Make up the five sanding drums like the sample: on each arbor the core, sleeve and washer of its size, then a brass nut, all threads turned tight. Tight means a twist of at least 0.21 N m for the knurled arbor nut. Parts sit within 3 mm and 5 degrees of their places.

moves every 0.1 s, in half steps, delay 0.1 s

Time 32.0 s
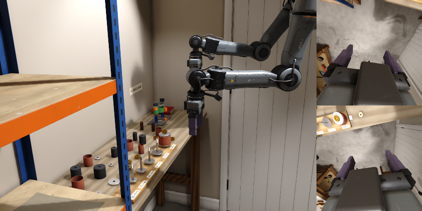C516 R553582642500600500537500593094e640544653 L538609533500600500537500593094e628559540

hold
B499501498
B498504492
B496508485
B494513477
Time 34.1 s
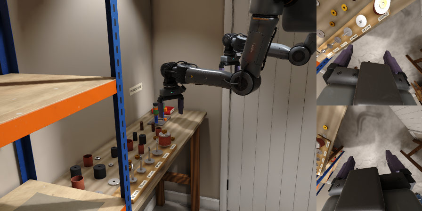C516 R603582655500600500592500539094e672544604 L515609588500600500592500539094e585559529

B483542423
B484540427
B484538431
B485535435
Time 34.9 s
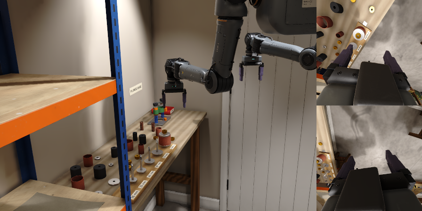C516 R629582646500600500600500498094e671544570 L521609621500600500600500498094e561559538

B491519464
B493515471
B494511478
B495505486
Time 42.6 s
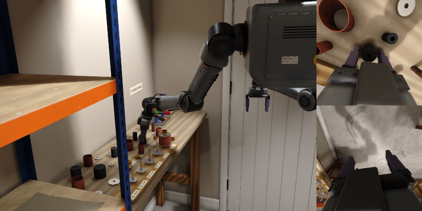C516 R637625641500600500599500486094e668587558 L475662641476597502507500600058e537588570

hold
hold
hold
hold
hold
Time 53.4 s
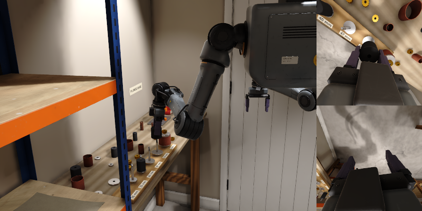C516 R637626641500600500599500486094e668587558 L496633593486599499489500599053e529597514

L499508498
L499520498
L500536500
L501550502
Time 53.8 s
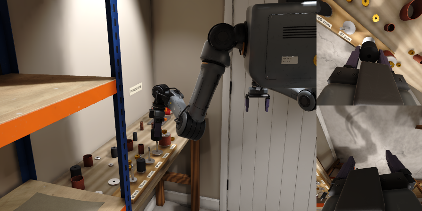C516 R637626641500600500599500486094e668587558 L496636592486599498489500599053e530597514

L501562502
L500566500
L500550500
L500532500
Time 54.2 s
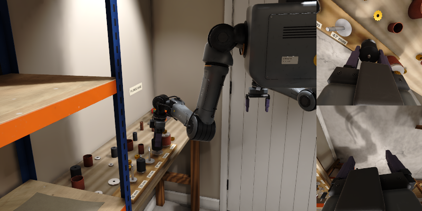C516 R637626641500600500599500486094e668587558 L496650593486599498489500599053e540601517

L500514500
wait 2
L500500500
L498500501500500500515
hold
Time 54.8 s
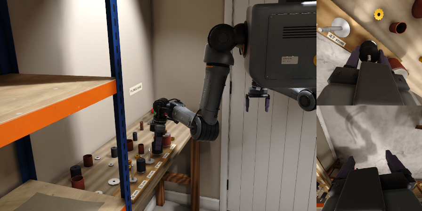C516 R637626641500600500599500486094e668587558 L496653593486599498489500599053e544602519

hold
hold
hold
L500500500
L502496499
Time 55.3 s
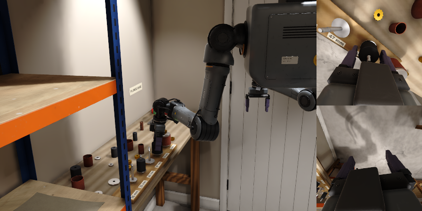C516 R637626641500600500599500486094e668587558 L496653593486599499489500599068e544602519

L502474499
L498450501
L487452506500498500500
L474468518500496500503
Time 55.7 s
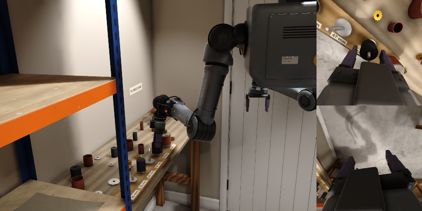C516 R637626641500600500599500486094e668587558 L496647593486599499489500599068e539600517

L449492540499494498500
L422510559500494500505
L406516570502494499500
L398518572500492500500
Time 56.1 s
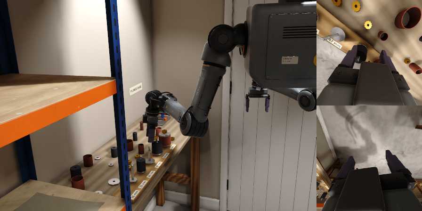C516 R637626641500600500599500486094e668587558 L485644601486599498485500599073e535600528

L397518575500492500500
L403518573501492502503
L425514556501494502500
L449510538501496502500
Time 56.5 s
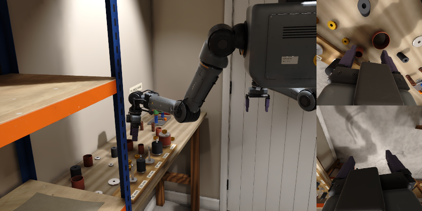C516 R637625641500600500599500486094e668587558 L463649617487599497479500598076e529592556

L472506519
hold
hold
hold
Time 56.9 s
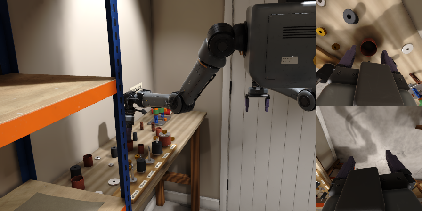C516 R637626641500600500599500486094e668587558 L455650622487599497477500597076e526587564

L498528501
L498554501
L502554501
L502540499
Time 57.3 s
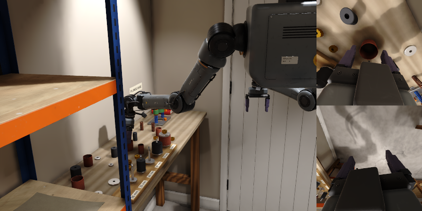C516 R637626641500600500599500486094e668587558 L455656622486599497477500597076e527586566

L500522500
hold
hold
L500500500500500500474
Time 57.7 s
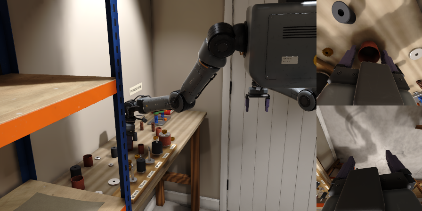C516 R637626641500600500599500486094e668587558 L455661622486599497477500597076e527586567

hold
hold
hold
hold
hold
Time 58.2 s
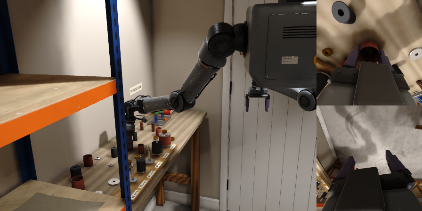C516 R637626641500600500599500486094e668587558 L455661622486599497477500597058e527586567

hold
L500500500500500500491
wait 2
L500478500
L501454498
L510450491500502500500
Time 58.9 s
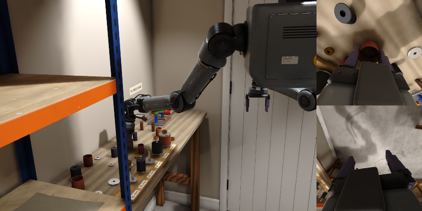C516 R637626641500600500599500486094e668587558 L455658622486599497477500597057e527586567

L524456482500504500500
L547456467500504500500
L563452452500506500500
L575448442499506498500
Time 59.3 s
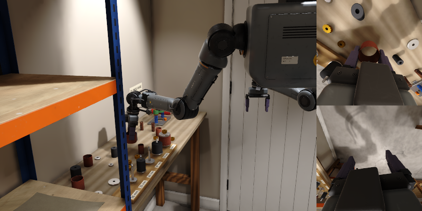C516 R637625641500600500599500486094e668587558 L463647617485599498480499598057e529592557

L580446440499506498500
L581446442498508499500
L580448440498508499500
L578462441499506498500
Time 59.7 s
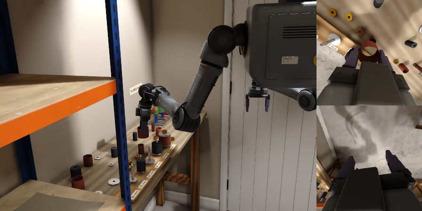C516 R637626641500600500599500486094e668587558 L483634602485599499487499599057e527597528

L575482444499504498500
L554504459499504498500
L530522476
L514534490
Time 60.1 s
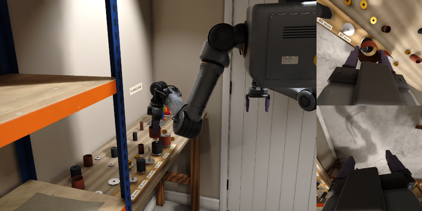C516 R637626641500600500599500486094e668587558 L495633593486599499489499599057e527596516

L505538496
L500526500
hold
hold
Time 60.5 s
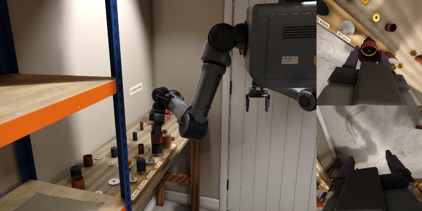C516 R637626641500600500599500486094e668587558 L496639592486599499489500599057e533598515

hold
L500506500
L501512502
L501512502
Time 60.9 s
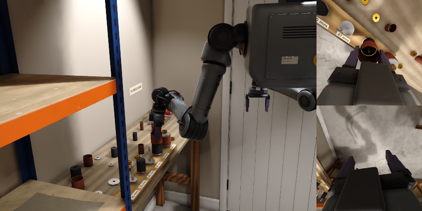C516 R637626641500600500599500486094e668587558 L496640592486599499489500599057e533598515

L500510500
L499508498
hold
hold
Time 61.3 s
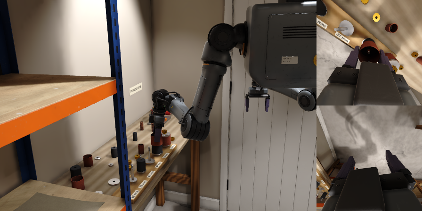C516 R637626641500600500599500486094e668587558 L496642592486599499489500599057e535599516

hold
L500526500
L500550500
L502550501
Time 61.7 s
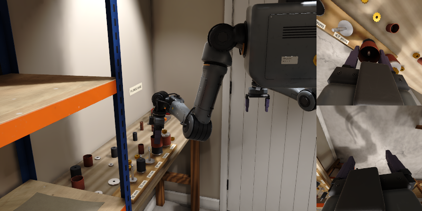C516 R637626641500600500599500486094e668587558 L496647592487599499489500599058e540601517

L500538500
L500522500
hold
hold
